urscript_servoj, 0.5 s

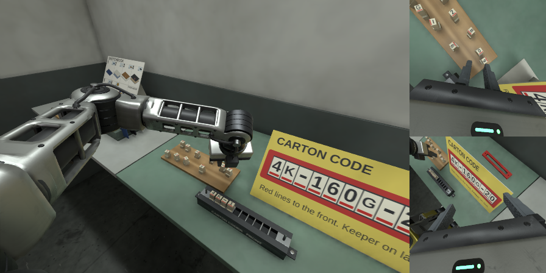R joints 75 73 -42 106 -74 86 -15, 447 -291 314, 40 47 -79, 77 -64 0, 110. L joints 88 37 -97 104 -120 88 101, 508 180 99, 39 24 -89, 53 -85 0, 27. Torso joints 399. Base. Head 29 34. Camera 118 43 471, 73 40 -56, 48 -88 0
servoj([1.3019, 1.2692, -0.7344, 1.8453, -1.2959, 1.5077, -0.2577]) # right
rq_move(0) # right
servoj([1.5368, 0.6505, -1.6858, 1.8191, -2.0982, 1.5276, 1.7689]) # left
rq_move(192) # left
set_torso([0.399])
set_base([0.000, 0.000, 0.0000])
set_head([0.4987, 0.5888])

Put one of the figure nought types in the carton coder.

servoj([1.2582, 1.2663, -0.6945, 1.8527, -1.3068, 1.5089, -0.2580]) # right
servoj([1.4996, 0.4373, -1.6550, 1.3397, -1.9525, 1.6964, 2.2002]) # left
set_torso([0.402])
set_base([0.000, 0.000, 0.0001])
